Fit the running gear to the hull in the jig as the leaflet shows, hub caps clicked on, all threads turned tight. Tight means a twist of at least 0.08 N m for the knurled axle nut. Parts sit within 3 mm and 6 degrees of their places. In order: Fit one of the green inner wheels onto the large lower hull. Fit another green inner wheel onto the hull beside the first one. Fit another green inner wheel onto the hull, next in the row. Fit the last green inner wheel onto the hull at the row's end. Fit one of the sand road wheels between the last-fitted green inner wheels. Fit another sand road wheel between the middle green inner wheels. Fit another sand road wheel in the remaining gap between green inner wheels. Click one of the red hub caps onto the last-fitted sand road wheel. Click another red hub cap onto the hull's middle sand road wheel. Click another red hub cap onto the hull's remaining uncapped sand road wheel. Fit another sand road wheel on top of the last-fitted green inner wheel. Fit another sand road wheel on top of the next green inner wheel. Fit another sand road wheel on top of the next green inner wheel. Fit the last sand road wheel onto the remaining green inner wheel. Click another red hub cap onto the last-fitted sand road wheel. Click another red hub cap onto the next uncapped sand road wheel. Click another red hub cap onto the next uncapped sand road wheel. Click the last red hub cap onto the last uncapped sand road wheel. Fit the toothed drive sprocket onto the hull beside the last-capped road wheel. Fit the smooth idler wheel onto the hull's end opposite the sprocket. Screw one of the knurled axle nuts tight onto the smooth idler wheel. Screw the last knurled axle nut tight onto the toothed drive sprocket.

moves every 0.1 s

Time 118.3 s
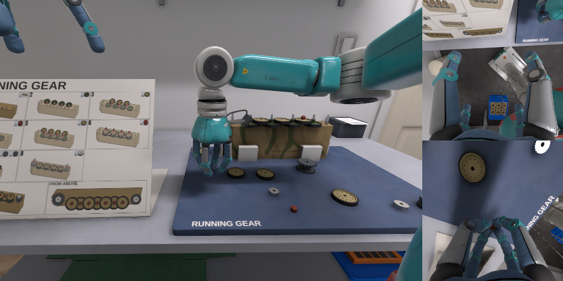C521 R502552339500600500464500407007t500490623i510500623m500510623r490500623e575503341 L451494298500600500573500568126t500573623i573500623m500427623r427500623e415450236 E457521

R539475530499509500500
R538476530500509500500
R538476529500508500500
R538476529500508500500
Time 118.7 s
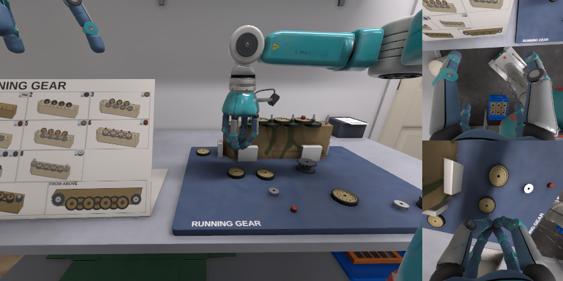C521 R519542352499600499452499412007t500490623i510500623m500510623r490500623e590490338 L451494298500600500573500568126t500573623i573500623m500427623r427500623e415450236 E457521

R539475530500508499500
R539476530500508499500
R538477529500508500500
R539477530500508500500
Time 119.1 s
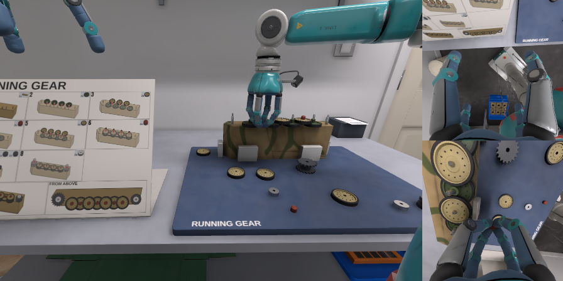C521 R536532365500600499442499419007t500490623i510500623m500510623r490500623e601478333 L451494298500600500573500568126t500573623i573500623m500427623r427500623e415450236 E457521

R539478529500508500500
R534486526500508500500
R528494522500508500500
R520500515500506499500
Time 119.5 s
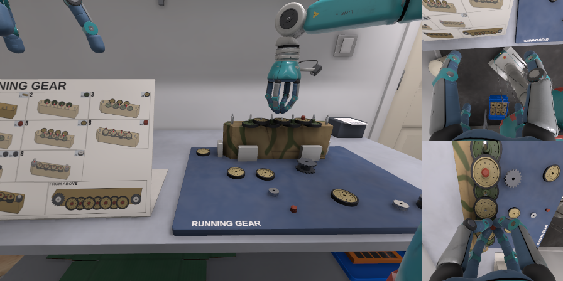C521 R550526377499600498433498426007t500490623i510500623m500510623r490500623e605471330 L451494298500600500573500568126t500573623i573500623m500427623r427500623e415450236 E457521

R513503508501503499500i486499493r514499492
R507504503
R502504501i486499493r514499492
R500503500i486499492r514499492
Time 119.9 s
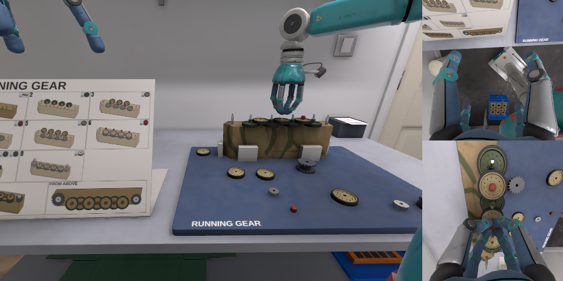C521 R554528379500600499431499428007t500490623i511500623m500510623r490500623e606471329 L451494297500600500573500568126t500573623i573500623m500427623r427500623e415450236 E457521

R500502499i485499492r514499492
Ri485499492r514499492
Ri486499492r514499492
Ri486499492r514499492
Ri486499492r514499492
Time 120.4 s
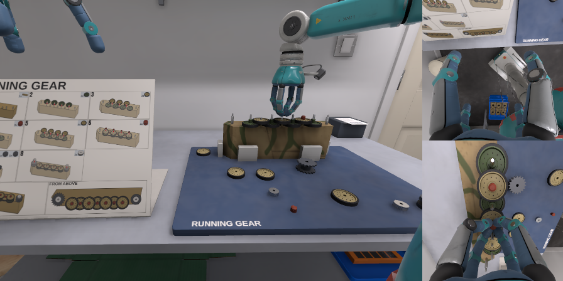C521 R554529379500600499431499428007t500490623i510500623m500510623r490500623e606471329 L451494298500600500573500568126t500573623i573500623m500427623r427500623e415450236 E457521

R500499500t500512494i483499490m501482490r517499490
R500500500t500515491i479499486m501478486r521499486
R500501500i478499486r521499486
R500503500i478499486r521499486
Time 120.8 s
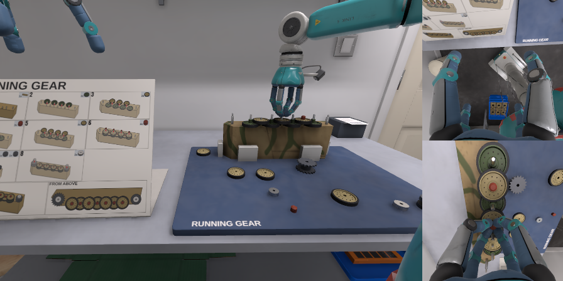C521 R554529379500600499431499428006t500491623i510500623m500510623r491500623e606471329 L451494298500600500573500568126t500573623i573500623m500427623r427500623e415450236 E457521

R500504499i479499486r521499486
R500504499i479499486m501478485r521499486
R500503499i479498486r521498486
R501503500i479498486r521498486
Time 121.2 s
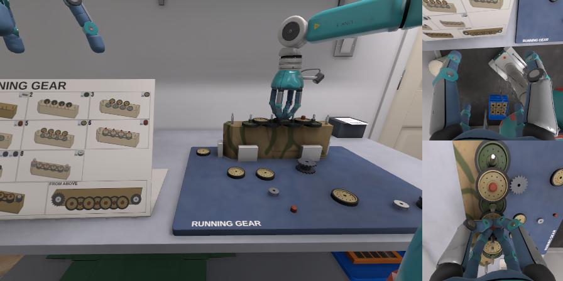C521 R553531379500600499431499428006t500490623i510500623m500510623r491500623e606472330 L451494298500600500573500568126t500573623i573500623m500427623r427500623e415450236 E457521

R501504500i479498486r521498486
R501505499i479498486r521498486
R501507499i479498486m501478486r521498486
R501509500499500500500i479498486r521498486
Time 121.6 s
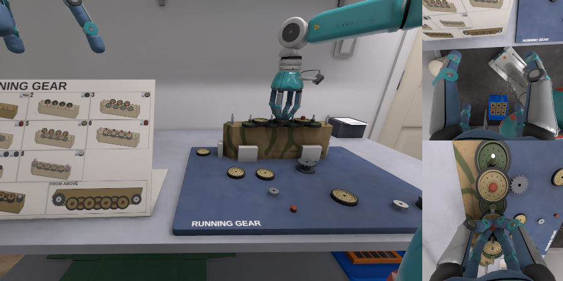C521 R553532380500600500431500428006t500490623i510500623m500510623r491500622e606473330 L451494297500600500573500568126t500573623i573500623m500427623r427500623e415450236 E457521

R501511500i479498486r521498486
hold
R501500501500500500500
R501500500499500500500
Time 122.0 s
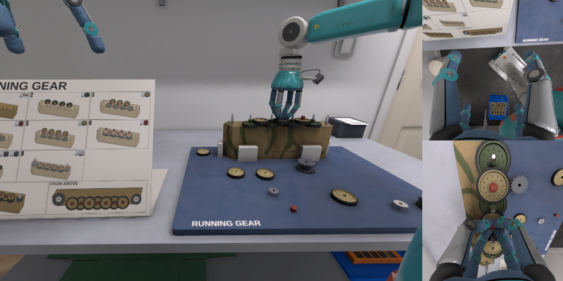C521 R553532380499600500431499428006t500491623i510500623m500510623r491500622e606473330 L451494298500600500573500568126t500573623i573500623m500427623r427500623e415450236 E457521

hold
Rm500477485
hold
hold
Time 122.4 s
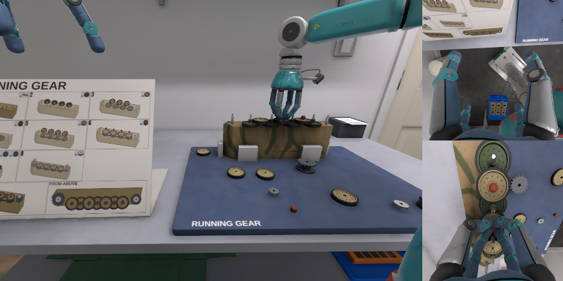C521 R553532380499600499431499428006t500491623i510500623m500510623r491500622e606473330 L451494298500600500573500568126t500573623i573500623m500427623r427500623e415450236 E457521

R500500499t500511494i484500491m500483490r515500491
R501499499t500503499i495500498m500495498r505500498
Rt500499500i501500500m500501500r499500500
Rt500498500i502500500m500502500r498500500
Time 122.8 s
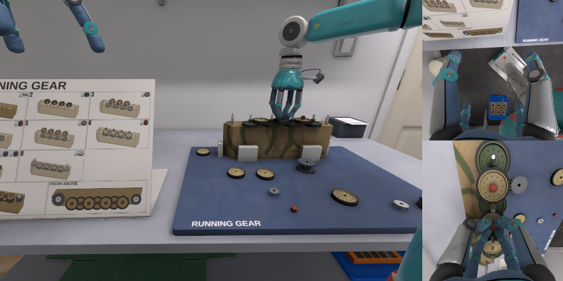C521 R554531380499600499431499428009t500489623i512500623m500511624r489500623e606472329 L451494298500600500573500568126t500573623i573500623m500427623r427500623e415450236 E457521

R500497499t500497499i503500499m500503499r497500499
R500493499
R500491500m500502500r498500500
R500492500t500499500m500502500
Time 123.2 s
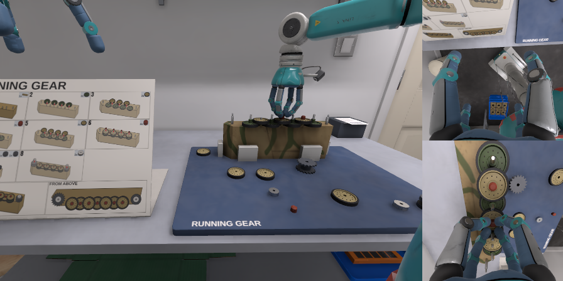C521 R553529379499600499431499428014t500486622i514500622m500514623r487500622e606472329 L451494297500600500573500568126t500573623i573500623m500427623r427500623e415450236 E457521

R501495499t500499501i501500501r498500501
Ri501500501
hold
Rt500499500
Rt500504500i496500500m500497500r504500500
R500498500t500505500i495500500m500496500r505500500
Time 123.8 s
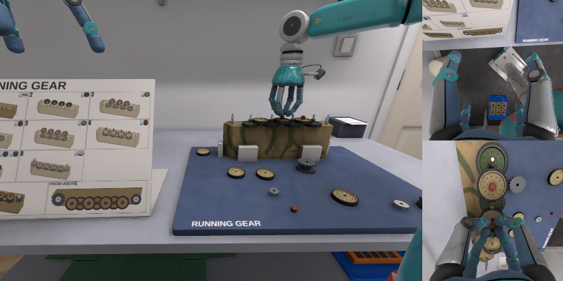C521 R554529379499600499431499428015t500486623i514500623m500514623r486500623e606471329 L451494298500600500573500568126t500573623i573500623m500427623r427500623e415450236 E457521

R500497500t500505500i495500500m500496500r505500500
Rt500505500i494500500m500495500r505500500
R501499499t500505500i494500500m500495500r505500500
R501500499t500505500i494500500m500495500r506500500
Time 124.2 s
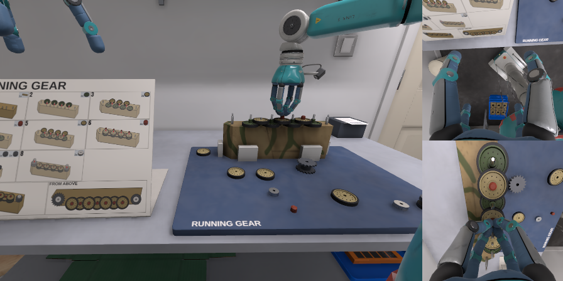C521 R554528379499600499431499428003t500492624i508500624m500509623r491500624e606471329 L451494298500600500573500568126t500573623i573500623m500427623r427500623e415450236 E457521

R500501499t500505499i494500499m500495500r506500499
R500502500m500494500
R501503500t500507496i490500495m500492496r509500495
R501504499t500509495i487500493m500490493r512500493
